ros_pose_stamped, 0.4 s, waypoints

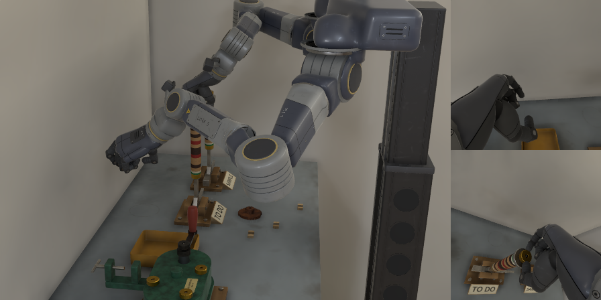R 425 -120 291, 0 0 -100, 95 -33 -1, 10, tips 12 29 107, 18 64 108, 6 44 63, -10 41 57, -22 41 52. L 523 153 253, 14 -49 -86, -96 -28 0, 24, tips 16 -19 106, 17 -74 108, 7 -43 74, -10 -40 66, -21 -39 59. Base. Camera 130 1460 782, 13 -93 -34, -99 -14 1
right_pose: {position: {x: 0.4246, y: -0.1204, z: 0.2914}, orientation: {x: -0.814, y: -0.581, z: 0.001, w: 0.003}}
right_gripper: {position: 0.0095}
right_thumb: {thumb_x: 0.0121, thumb_y: 0.0294, thumb_z: 0.1066}
right_index: {index_x: 0.0176, index_y: 0.0638, index_z: 0.1082}
right_middle: {middle_x: 0.0065, middle_y: 0.0441, middle_z: 0.0633}
right_ring: {ring_x: -0.0095, ring_y: 0.0413, ring_z: 0.0568}
right_little: {little_x: -0.0218, little_y: 0.0412, little_z: 0.0517}
left_pose: {position: {x: 0.5231, y: 0.1533, z: 0.2528}, orientation: {x: 0.773, y: -0.577, z: 0.210, w: 0.157}}
left_gripper: {position: 0.0241}
left_thumb: {thumb_x: 0.0162, thumb_y: -0.0195, thumb_z: 0.1062}
left_index: {index_x: 0.0168, index_y: -0.0738, index_z: 0.1080}
left_middle: {middle_x: 0.0066, middle_y: -0.0432, middle_z: 0.0741}
left_ring: {ring_x: -0.0097, ring_y: -0.0401, ring_z: 0.0662}
left_little: {little_x: -0.0211, little_y: -0.0392, little_z: 0.0595}
base: {forward: 0.0000, left: 0.0000, turn_left: 0.000}

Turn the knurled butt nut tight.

right_pose: {position: {x: 0.4245, y: -0.1206, z: 0.2908}, orientation: {x: -0.816, y: -0.578, z: 0.001, w: 0.003}}
right_gripper: {position: 0.0162}
right_thumb: {thumb_x: 0.0110, thumb_y: 0.0248, thumb_z: 0.1076}
right_index: {index_x: 0.0166, index_y: 0.0677, index_z: 0.1083}
right_middle: {middle_x: 0.0065, middle_y: 0.0431, middle_z: 0.0643}
right_ring: {ring_x: -0.0091, ring_y: 0.0413, ring_z: 0.0568}
right_little: {little_x: -0.0215, little_y: 0.0409, little_z: 0.0522}
left_pose: {position: {x: 0.5233, y: 0.1531, z: 0.2528}, orientation: {x: 0.774, y: -0.577, z: 0.210, w: 0.156}}
left_gripper: {position: 0.0244}
left_thumb: {thumb_x: 0.0167, thumb_y: -0.0197, thumb_z: 0.1063}
left_index: {index_x: 0.0167, index_y: -0.0745, index_z: 0.1079}
left_middle: {middle_x: 0.0066, middle_y: -0.0432, middle_z: 0.0743}
left_ring: {ring_x: -0.0098, ring_y: -0.0409, ring_z: 0.0655}
left_little: {little_x: -0.0212, little_y: -0.0388, little_z: 0.0597}
base: {forward: 0.0000, left: 0.0001, turn_left: 0.000}
